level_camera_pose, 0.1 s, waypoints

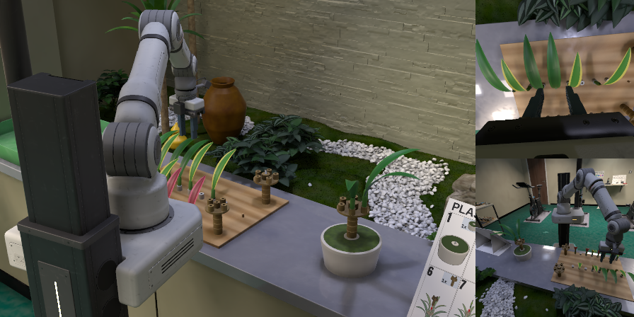R -174 808 1997, 0 100 0, 78 0 -63, 39. Base. Camera 999, -1 41 91, 100 2 0
R457702749500600500578500437039 B500500500

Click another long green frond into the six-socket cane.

R457703749500600500578500437039
